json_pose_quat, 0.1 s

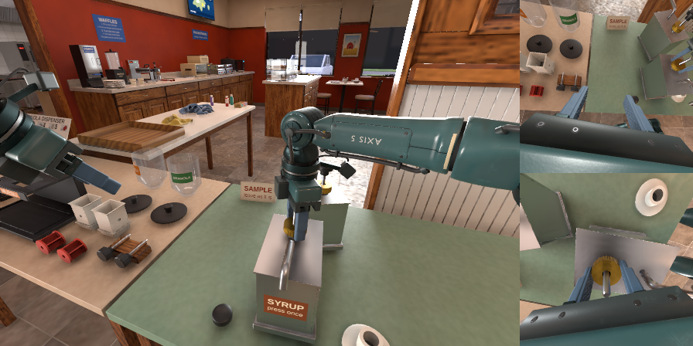R 511 19 184, 0 0 -100, -94 -34 0, 46. L 399 347 314, 57 -19 -80, -30 -95 1, 64. Base. Head 11 26. Camera 119 18 497, 88 17 -44, 19 -98 0
{"right": {"position": [0.511, 0.019, 0.184], "rotation": [0.002, 0.818, -0.576, 0.001], "gripper": 0.046}, "left": {"position": [0.399, 0.347, 0.314], "rotation": [0.053, 0.938, -0.143, 0.312], "gripper": 0.064}, "base": [0.000, 0.000, 0.000], "head": [0.195, 0.460]}

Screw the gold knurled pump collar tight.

{"right": {"rotation": [0.003, 0.744, -0.668, 0.001], "gripper": 0.038}, "left": {"position": [0.399, 0.348, 0.314]}}
